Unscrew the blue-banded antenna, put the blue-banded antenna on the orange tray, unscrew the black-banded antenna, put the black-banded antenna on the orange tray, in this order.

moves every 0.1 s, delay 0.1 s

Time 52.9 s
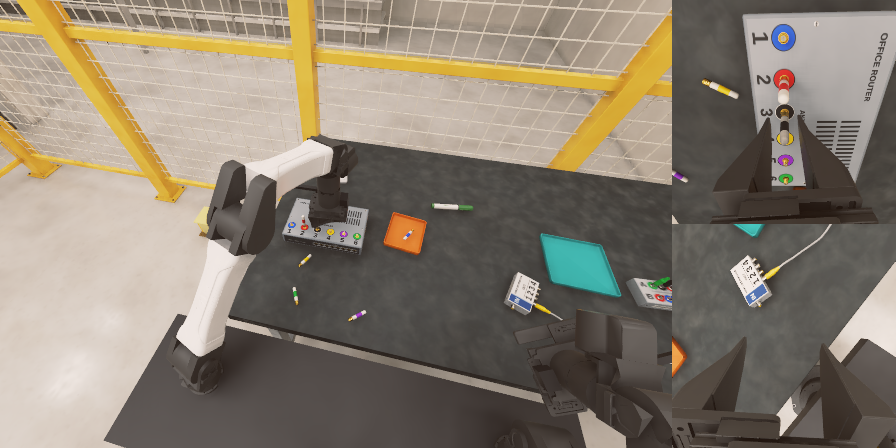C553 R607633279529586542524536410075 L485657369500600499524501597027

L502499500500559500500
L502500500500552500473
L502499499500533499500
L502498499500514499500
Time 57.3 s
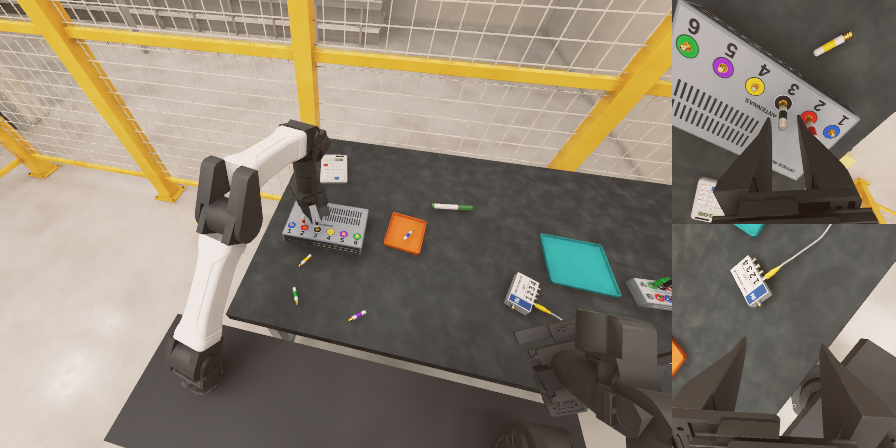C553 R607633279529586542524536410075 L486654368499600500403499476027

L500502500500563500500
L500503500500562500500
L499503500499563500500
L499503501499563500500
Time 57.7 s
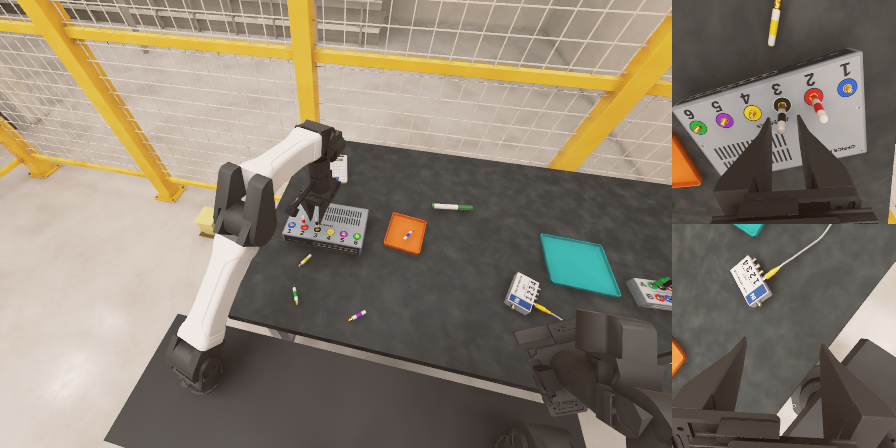C553 R607633279529586542523536410075 L486654369500600500420500559027

L499504501499562501500
L500503501500562501500
L501500501500563499500
L501498501500562499500
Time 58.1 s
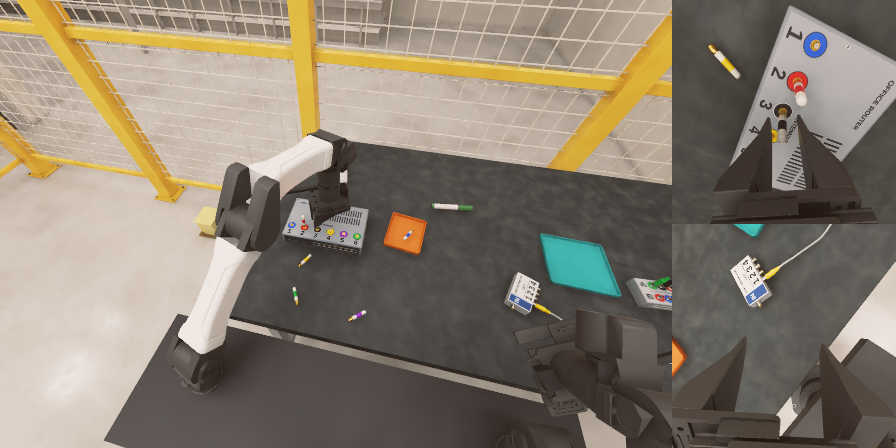C553 R607633279529586542524536410075 L486656369499600499482500598027

L501498502501562499500
L501499501500561499500
L501499500500558500500
L502499499500552500500
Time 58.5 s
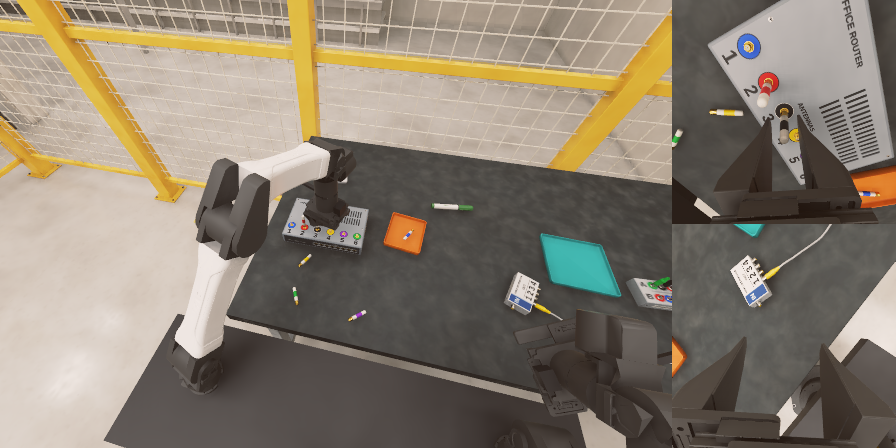C553 R607633279529586542523536410075 L485656370500600500569500572027

L502499498500534500500
L501498499500514500473
hold
L500498500
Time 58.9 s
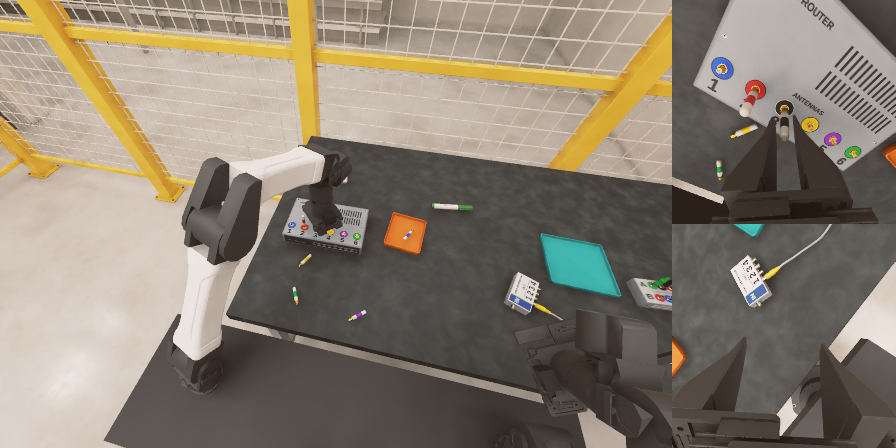C553 R607633279529586542524536410075 L486657369499600499587501549008

hold
L498498501501496500500
L498499501501476500500
L497500501501453500500
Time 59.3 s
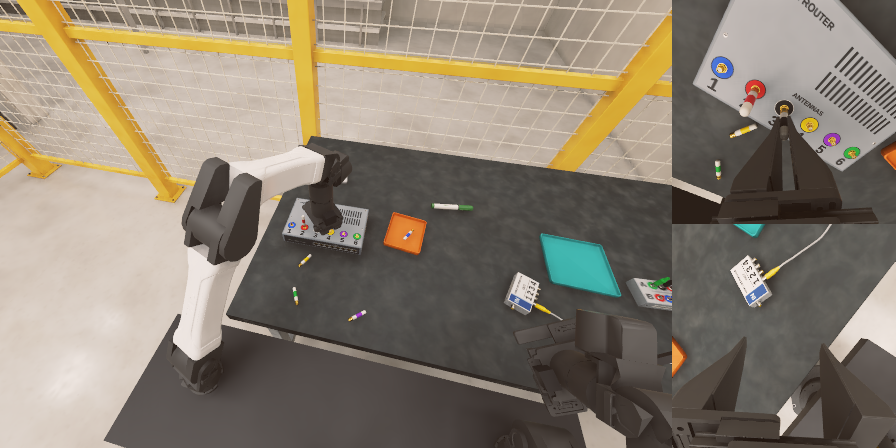C553 R607633279529586542523536410075 L486657369499600500585501552007

L497501501501440500500
L498501501500436500500
L500501499500437501500
L500501499500437501500
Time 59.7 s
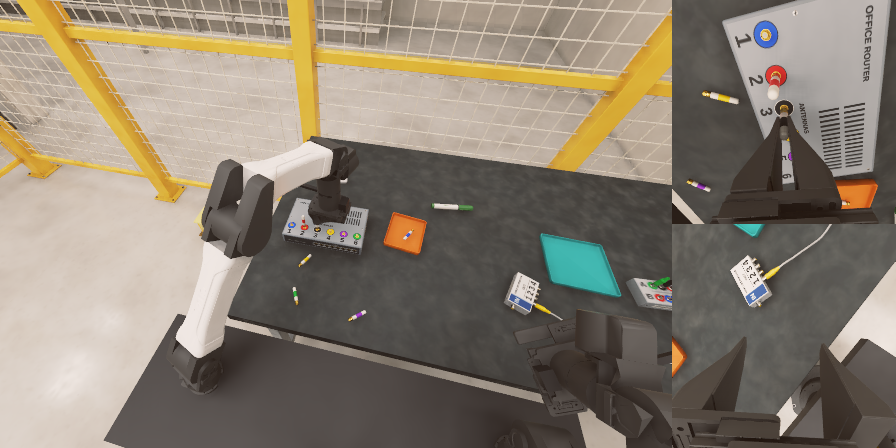C553 R607633279529586542523536410075 L486657369500600500522500598007

L500501499500437500500
L500501499500437500500
L501501499500437500500
L501501499500438500500
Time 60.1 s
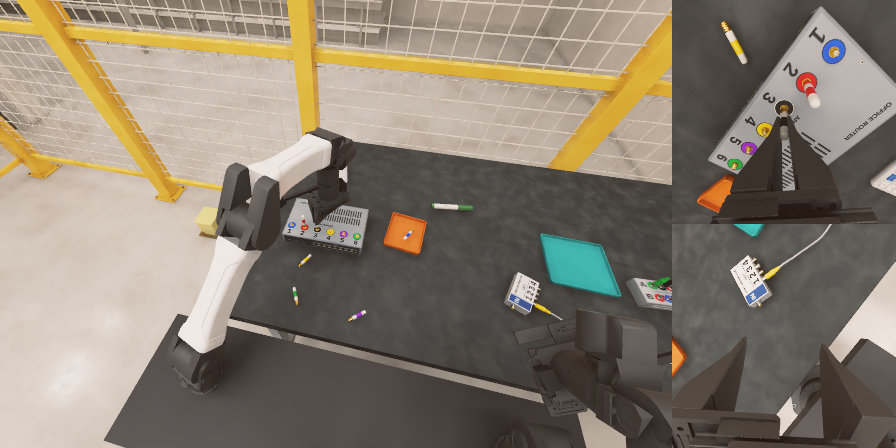C553 R607633279529586542524536410075 L486657369500600500431500572007

L501500499500438500500
L502500499500438500500
L502501499500437500500
L501501499499437499500
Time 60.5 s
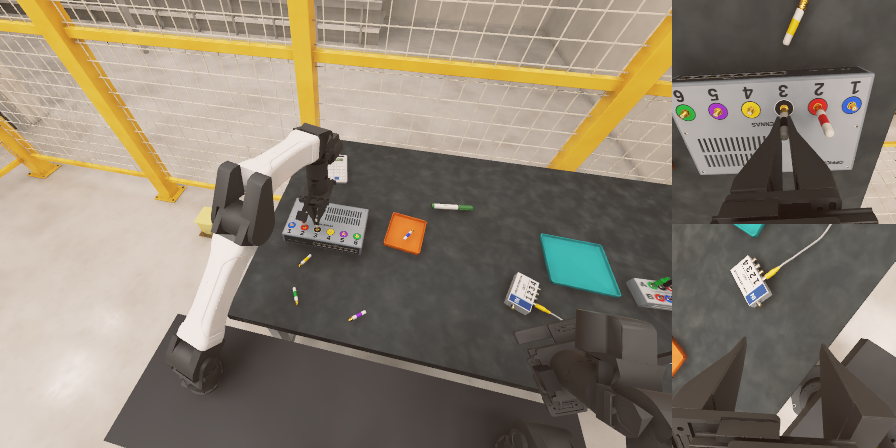C553 R607633279529586542524536410075 L486656369499600501400499495007

L502500499499438499500
L502498499500437500500
L502496499500437500500
L501494500500438499500
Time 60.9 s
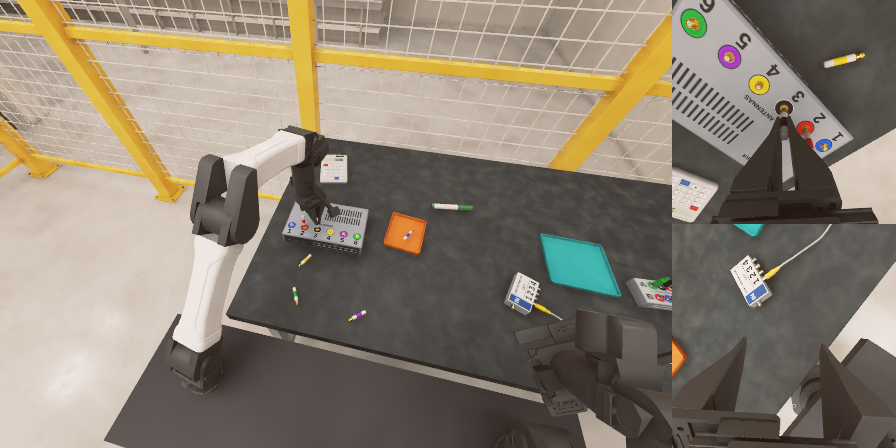C553 R607633279529586542524536410075 L487656369498600500439499420007

L501492500500442498500
L501491500501448498500
L501491500501466499500
L499491501501485499500
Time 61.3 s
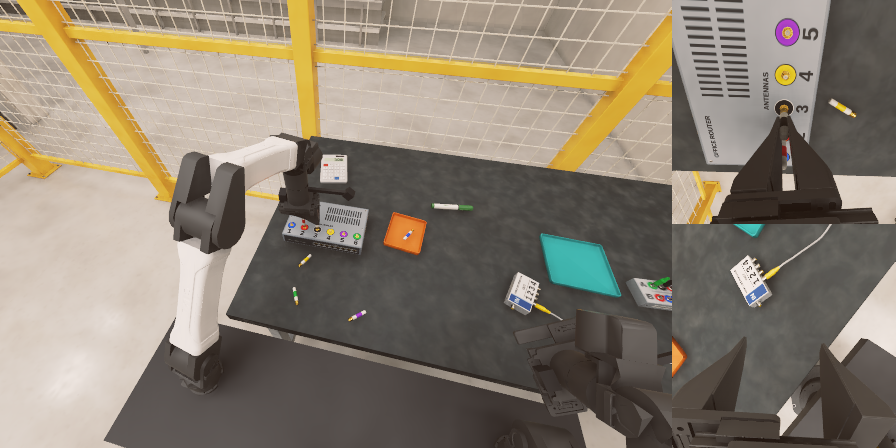C553 R607633279529586542524536410075 L487657369499600500498500400007

hold
hold
L501490499501500499519
L501490500
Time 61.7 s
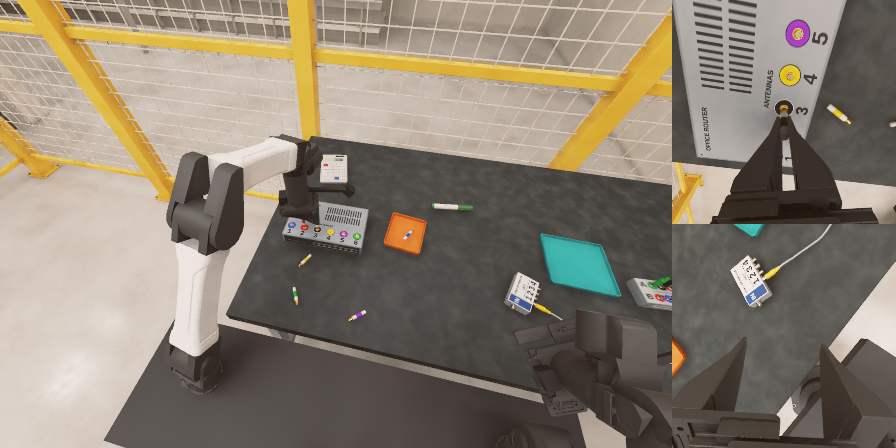C553 R607633279529586542523536410075 L487656369498600499505499400012

hold
hold
L501493501501512498500
L501493500500535498500
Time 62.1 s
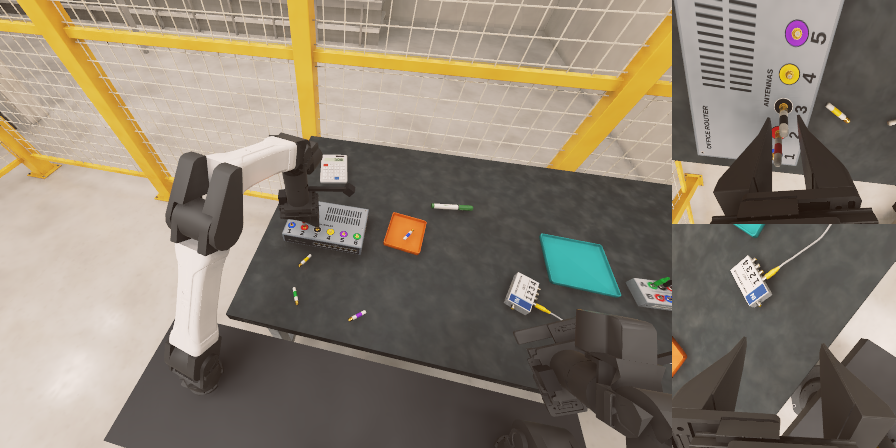C553 R607633279529586542524536410075 L487655369499600499499499400026

L500495500500553499500
L499500500500561500500
L498503498499562501500
L496503499499562501500
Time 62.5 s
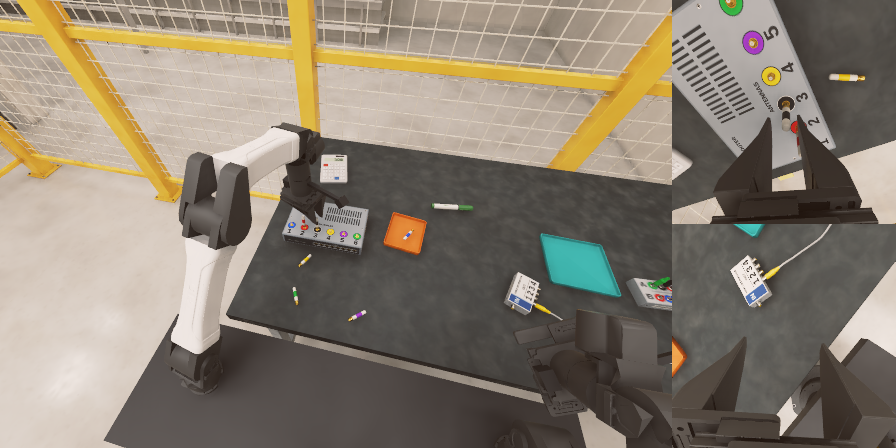C553 R607633279529586542524536410075 L487653369500600501437501423026

L497503499499563501500
L499502499499562500500
L500502499499563500500
L500503499500563500500
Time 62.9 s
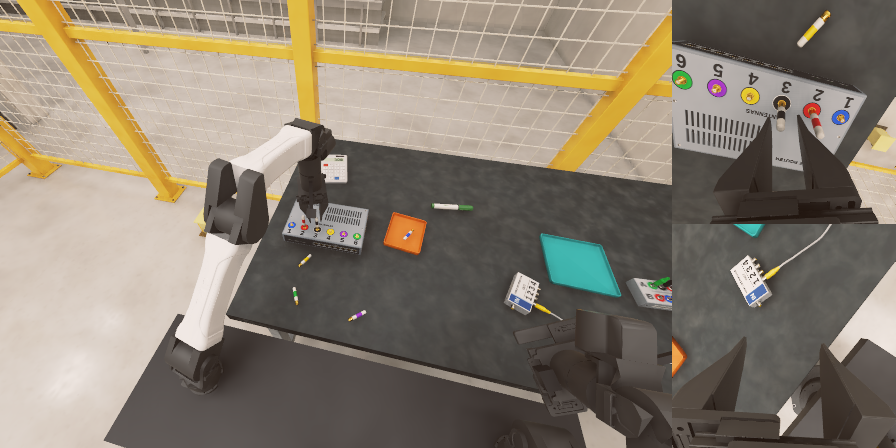C553 R607633279529586542523536410075 L486654368500600500400500498026

L499503500500563500500
L499503501499562500500
L499504502499562501500
L500504501499563501500
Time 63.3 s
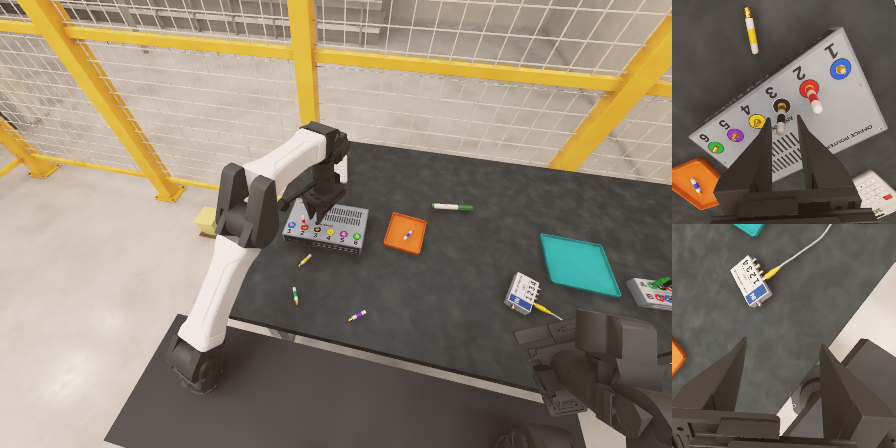C553 R607633279529586542523536410075 L486654369500600500433500575026

L500503500500563500500
L501500501500563499500
L501498502501563499500
L502497502501563499500
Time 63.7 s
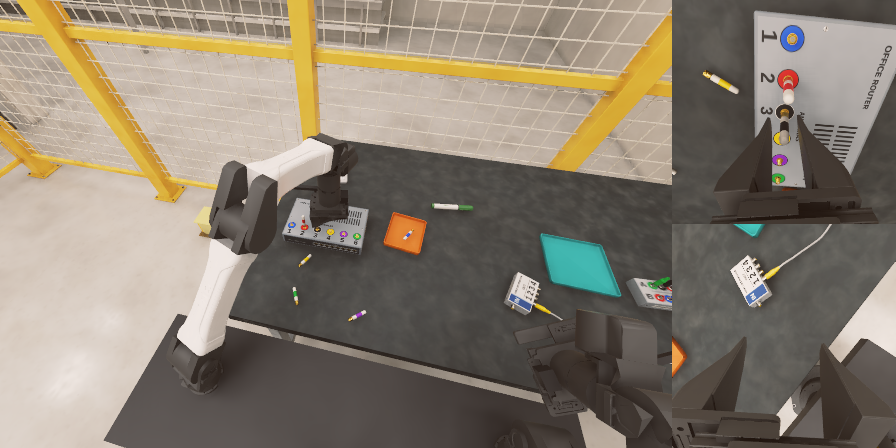C553 R607633279529586542523536410075 L486656369499600500525500597026

L501498500500560500500
L501499500500556500500
L502500499500542500500
L502499498500523500500
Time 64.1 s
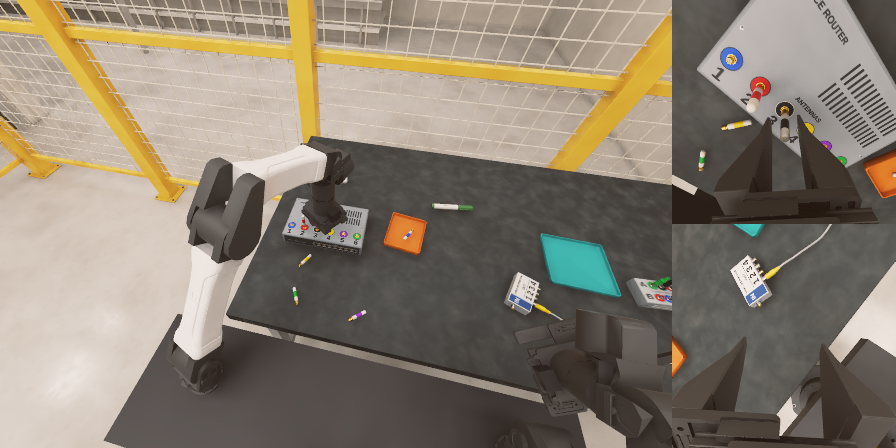C553 R607633279529586542524536410075 L486656369499600500584501554026

L501498500500507500473
hold
hold
hold
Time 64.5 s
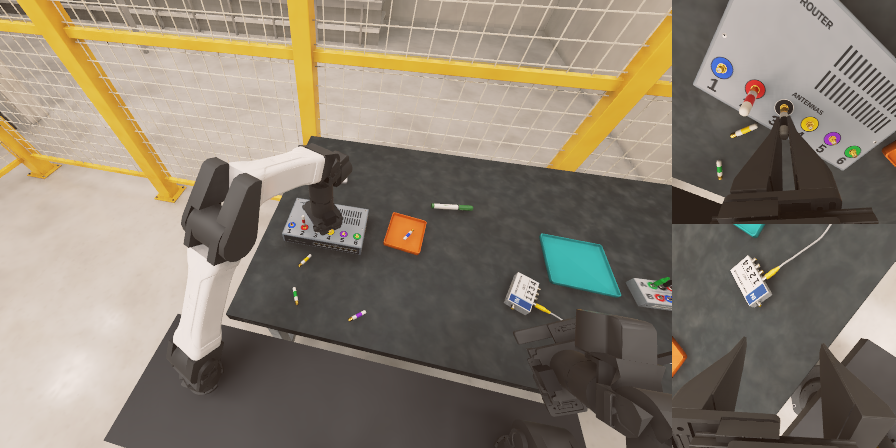C553 R607633279529586542524536410075 L486656369499600500587501548007

L499498501501487499500
L498500501501464500500
L497500501500445500500
L497500500500437500500
